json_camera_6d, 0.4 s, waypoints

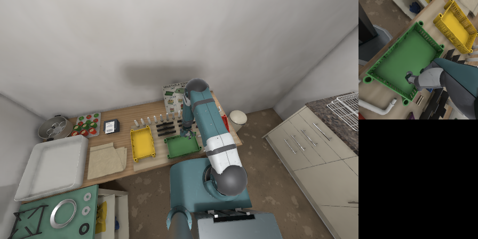R 85 132 1047, 57 29 77, -80 40 45, 0, tips 48 54 112, 21 42 63, 5 41 112. Base. Head -4 58. Camera 1080, 0 -54 -84
{"arm": {"position": [0.085, 0.132, 1.047], "rotation": [0.182, 0.869, -0.460, -0.798, 0.404, 0.447], "gripper": 0.000, "thumb": [0.048, 0.054, 0.112], "index": [0.021, 0.042, 0.063], "middle": [0.005, 0.041, 0.112]}, "base": [0.000, 0.000, 0.000], "head": [-0.064, 1.006]}

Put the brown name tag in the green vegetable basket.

{"arm": {"position": [0.106, 0.057, 1.126], "rotation": [0.247, 0.822, -0.513, -0.774, 0.486, 0.407], "gripper": 0.000, "thumb": [0.048, 0.054, 0.112], "index": [0.021, 0.042, 0.063], "middle": [0.005, 0.041, 0.112]}, "base": [0.000, 0.000, 0.000], "head": [-0.064, 1.006]}
